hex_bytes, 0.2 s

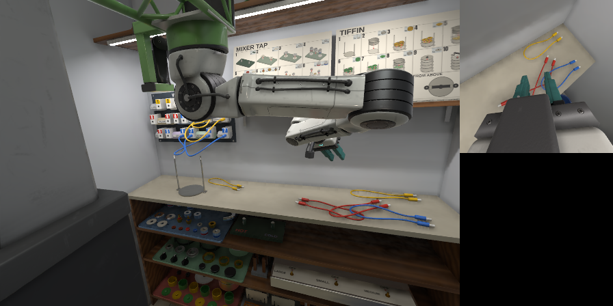R 405 257 797, 65 72 24, 60 -29 -74, 33. Base. Camera 476, -2 26 97, 100 7 0

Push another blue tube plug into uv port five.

8017FE805800800800A668B376A800
